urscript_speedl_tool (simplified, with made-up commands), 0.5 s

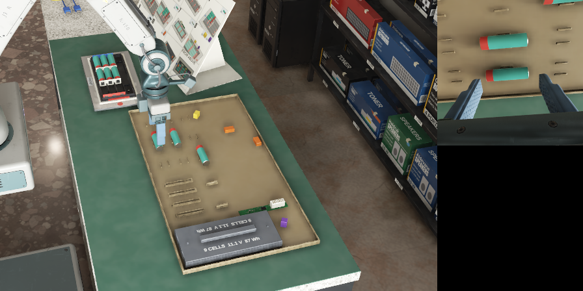R -119 1050 1273, 1 100 1, 30 1 -95, 75. Base. Camera 1105, 2 65 76, 100 -4 0

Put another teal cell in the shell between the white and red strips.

speedl(in_tool([-0.003, -0.008, 0.023, 0.00, 0.00, 0.01]), a=5)
rq_move(82)
set_base([0.000, 0.000, 0.000])
